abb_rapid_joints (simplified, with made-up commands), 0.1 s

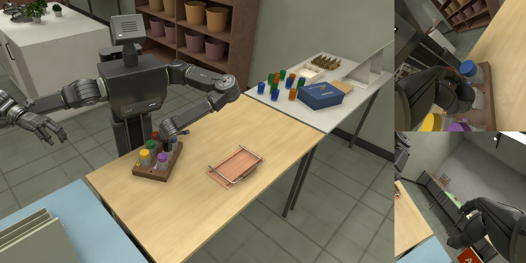R joints 138 104 -101 116 122 -64 -21, 400 -364 412, 38 32 -87, 67 55 50, 55, tips 12 6 104, 20 73 105, 5 73 105, -8 34 55, -18 33 50. L joints 99 23 -118 122 -56 70 76, 257 64 107, 0 0 -100, 99 -13 0, 37, tips 13 -14 105, 20 -63 105, 5 -64 105, -9 -36 47, -18 -35 43. Torso joints 716. Base. Camera 1184 -312 970, -68 40 -61, 49 87 2
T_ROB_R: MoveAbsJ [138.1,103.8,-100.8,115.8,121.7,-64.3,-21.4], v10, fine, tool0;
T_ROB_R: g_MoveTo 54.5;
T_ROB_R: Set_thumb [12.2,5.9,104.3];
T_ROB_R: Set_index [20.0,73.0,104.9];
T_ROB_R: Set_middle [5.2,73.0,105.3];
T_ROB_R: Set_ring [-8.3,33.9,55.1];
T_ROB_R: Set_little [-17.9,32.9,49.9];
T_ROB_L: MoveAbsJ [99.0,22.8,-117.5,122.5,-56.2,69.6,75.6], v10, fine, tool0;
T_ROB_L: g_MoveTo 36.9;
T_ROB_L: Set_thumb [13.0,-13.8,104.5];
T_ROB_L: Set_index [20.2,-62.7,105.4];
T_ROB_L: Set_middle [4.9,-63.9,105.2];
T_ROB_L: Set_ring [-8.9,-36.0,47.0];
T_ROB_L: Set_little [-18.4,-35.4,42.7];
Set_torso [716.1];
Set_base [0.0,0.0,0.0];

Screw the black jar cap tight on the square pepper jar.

T_ROB_R: g_MoveTo 54.4;
T_ROB_R: Set_thumb [12.4,6.1,104.4];
T_ROB_R: Set_index [20.0,73.2,104.9];
T_ROB_R: Set_middle [5.4,73.7,105.4];
T_ROB_R: Set_ring [-8.3,33.8,54.5];
T_ROB_R: Set_little [-17.9,33.0,49.7];
T_ROB_L: MoveAbsJ [98.9,22.7,-117.5,122.3,-56.2,69.7,75.5], v10, fine, tool0;
T_ROB_L: g_MoveTo 23.7;
T_ROB_L: Set_thumb [12.8,-14.6,104.4];
T_ROB_L: Set_index [21.1,-62.7,105.4];
T_ROB_L: Set_middle [4.9,-63.0,105.2];
T_ROB_L: Set_ring [-9.1,-36.2,46.8];
T_ROB_L: Set_little [-18.1,-35.5,42.6];
Set_base [-0.3,0.1,0.0];
